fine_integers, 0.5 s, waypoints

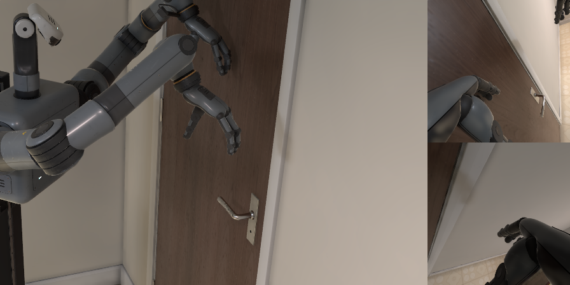R 559 -15 1339, 0 0 -100, 100 0 0, 96, tips 17 -13 122, 29 106 124, 6 107 125, -18 107 121. L 408 320 1392, 0 0 -100, -100 0 0, 96, tips 17 13 122, 29 -106 123, 6 -107 125, -18 -107 121. Camera 1020 -1391 2004, -28 86 -42, 94 34 7
55917,-1544,133855,-22210,-22215,1,9600,1682,-1267,12194,2905,10595,12350,560,10698,12462,-1797,10677,12109,40782,31962,139203,-22211,22210,3,9600,1684,1264,12196,2906,-10597,12349,560,-10689,12459,-1799,-10703,12099

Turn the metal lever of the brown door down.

55983,-1541,137258,-22205,-22218,2,9600,1682,-1266,12195,2905,10593,12351,560,10697,12462,-1797,10676,12109,40804,31987,142658,-22215,22209,7,9600,1684,1263,12196,2906,-10597,12349,560,-10689,12459,-1799,-10703,12099
